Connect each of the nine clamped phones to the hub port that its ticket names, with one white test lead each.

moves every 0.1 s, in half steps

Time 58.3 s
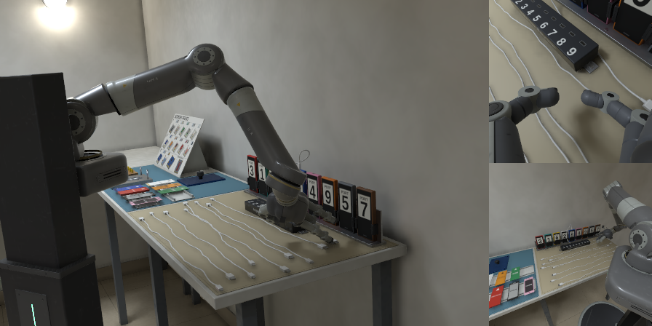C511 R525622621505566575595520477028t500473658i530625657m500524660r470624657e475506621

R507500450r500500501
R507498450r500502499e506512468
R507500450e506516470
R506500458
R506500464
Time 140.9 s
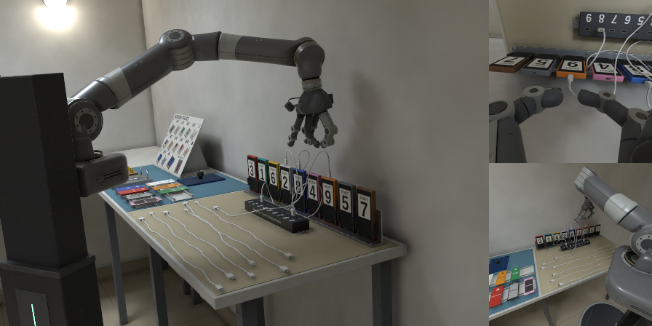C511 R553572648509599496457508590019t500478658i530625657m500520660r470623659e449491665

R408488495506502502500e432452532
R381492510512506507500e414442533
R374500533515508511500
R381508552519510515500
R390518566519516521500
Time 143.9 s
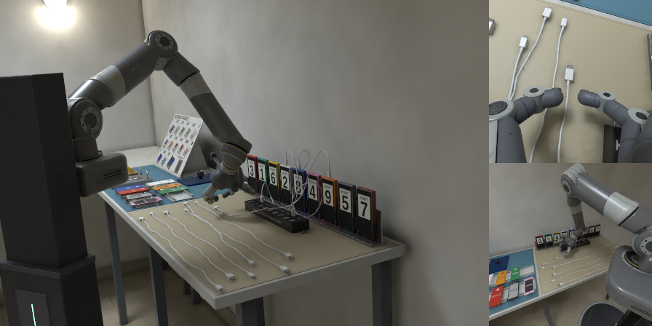C511 R471623710473573562584486553018t500478658i530625657m500520660r470623659e434492680

R486532529
R484542537
R487536527
R493526514
R496516504e495518512
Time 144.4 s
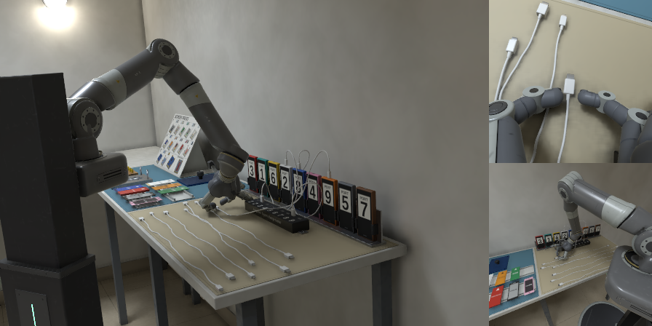C511 R467632717473574562584486553018t500478658i530625657m500520660r470623659e434498683

R498512502e496510508
R500508502
hold
hold
Rt500504501m500495500r500502498
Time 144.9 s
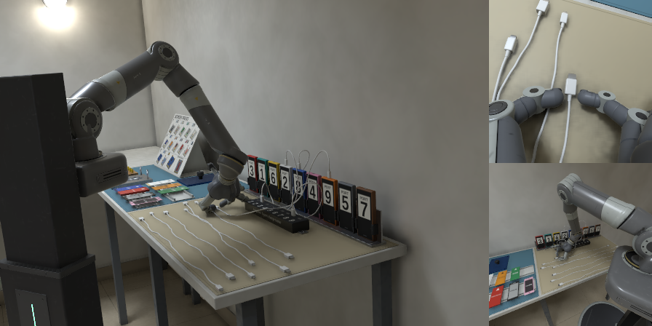C511 R467633717473574562584487553018t500479657i530625657m500520660r470623659e433500684

hold
Rm500495500
Rt500503501m500495500
Rt500503501m500495500
Rt500499500m500499499
R500506502t500504497i500497503m500491495r500501499
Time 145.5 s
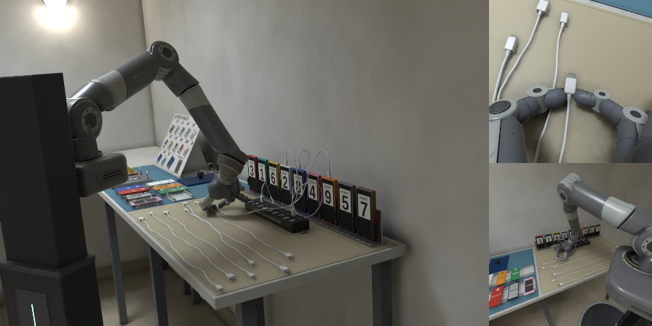C511 R467633717473574562584487553009t500482658i530625657m500514661r470622660e433500684

Rt500509495i500493506m500484490r500498502
Rt500513493i500493506m500479487r500494505
Ri500492506r500492507
R500502500i500492506r500491507
R500498500i500492506r500491507
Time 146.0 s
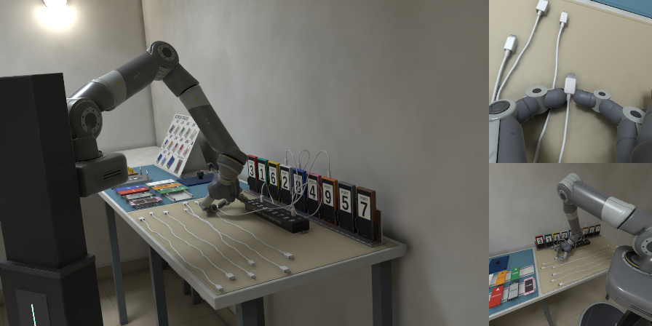C511 R467633717473574562584486553009t500482658i530615665m500514660r470617664e433499684

R500490500i500492505r500492506
R498480500i500492505r500493505
R498470502i500492505
R500462500t500510494i500492505m500484491r500497502
R500468500t500507497i500493504m500489495
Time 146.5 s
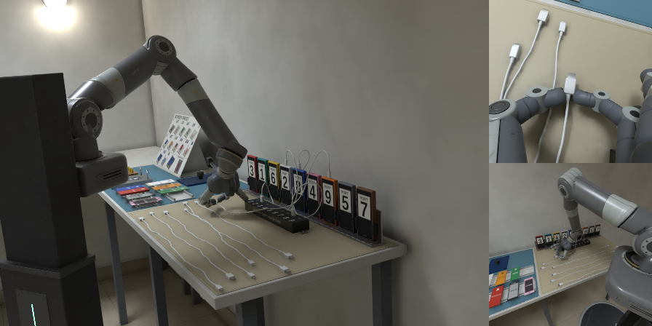C511 R467628717473574562584486552009t500482658i530604672m500513660r470608670e431494683

R500484500i500496502
hold
Rt500507496i500499500
hold
R500490498t500508495i500498501m500488493
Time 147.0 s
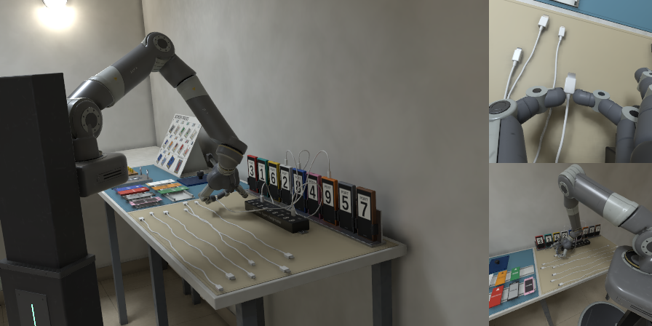C511 R467625717473574562584486553008t500482659i530598675m500513661r470607671e431492682

R500470500i500497501e486480497
R502446500e476462491
R502422500500498498500e469444480
R506400500503498490500e458426470
R510382501509496480500t500509495i500499500m500487492e444412461
